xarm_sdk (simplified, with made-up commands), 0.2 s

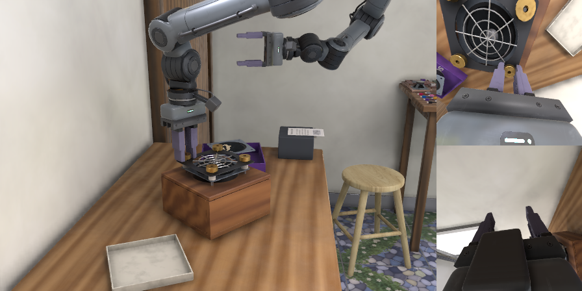R 505 -100 345, 95 33 0, 0 0 -100, 70. L 552 296 153, 0 0 -100, 55 84 0, 23. Base. Camera 219 1211 508, 25 -91 -33, -97 -26 -2
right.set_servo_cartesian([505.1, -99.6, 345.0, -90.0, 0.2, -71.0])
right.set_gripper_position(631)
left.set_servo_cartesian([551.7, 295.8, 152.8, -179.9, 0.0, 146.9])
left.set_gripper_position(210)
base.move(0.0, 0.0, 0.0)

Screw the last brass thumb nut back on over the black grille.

right.set_servo_cartesian([505.2, -99.2, 345.1, -90.0, 0.2, -71.0])
left.set_servo_cartesian([551.7, 295.8, 153.3, -179.9, 0.0, 119.9])
left.set_gripper_position(2)
